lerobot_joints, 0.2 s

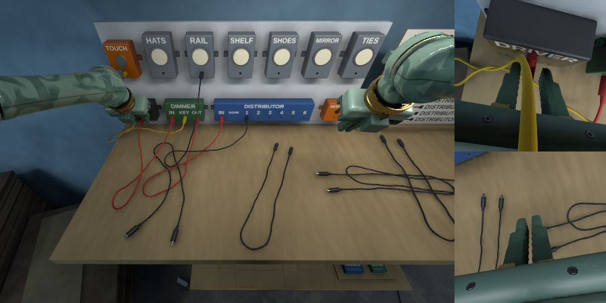R joints 121 58 -110 116 97 -83 92, 539 -278 172, 50 -3 -87, -10 -99 -2, 6. L joints 104 33 -116 65 96 -53 55, 714 286 65, 54 2 -84, 0 -100 -2, 24. Torso joints 311. Base. Head 0 45. Camera 158 0 469, 71 0 -71, 0 -100 0
{"right_j1.pos": 121.4, "right_j2.pos": 57.8, "right_j3.pos": -110.3, "right_j4.pos": 116.2, "right_j5.pos": 97.3, "right_j6.pos": -83.4, "right_j7.pos": 91.9, "right_grip.pos": 6, "left_j1.pos": 103.8, "left_j2.pos": 33.3, "left_j3.pos": -115.7, "left_j4.pos": 65.3, "left_j5.pos": 95.6, "left_j6.pos": -52.5, "left_j7.pos": 54.7, "left_grip.pos": 22, "t1.pos": 311.1, "forward.pos": 0.0, "left.pos": 0.0, "turn_left.pos": 0.0, "pan.pos": 0.1, "tilt.pos": 45.0}

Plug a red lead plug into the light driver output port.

{"right_j1.pos": 116.5, "right_j2.pos": 47.6, "right_j3.pos": -111.8, "right_j4.pos": 109.8, "right_j5.pos": 92.5, "right_j6.pos": -81.8, "right_j7.pos": 102.0, "right_grip.pos": 7, "left_j1.pos": 107.8, "left_j2.pos": 36.1, "left_j3.pos": -118.0, "left_j4.pos": 72.1, "left_j5.pos": 95.0, "left_j6.pos": -53.7, "left_j7.pos": 58.6, "left_grip.pos": 22, "t1.pos": 311.4, "forward.pos": -0.2, "left.pos": 0.1, "turn_left.pos": 0.0, "pan.pos": 0.1, "tilt.pos": 45.0}
